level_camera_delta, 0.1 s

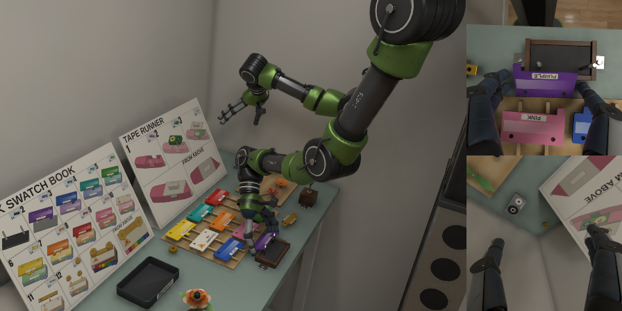R 83 643 1519, -37 90 23, -85 -22 -49, 126, tips 0 -75 146, 12 74 147, -12 74 147. L 167 836 1100, 40 89 -20, -51 3 -86, 107, tips 0 63 145, 12 -61 146, -12 -61 146. Base. Camera 1675, 4 46 89, 100 -9 0

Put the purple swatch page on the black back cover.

R500500500t500500500i500500500m500500500 L500501499500500500490t500495500i500505500m500505500 B500500500
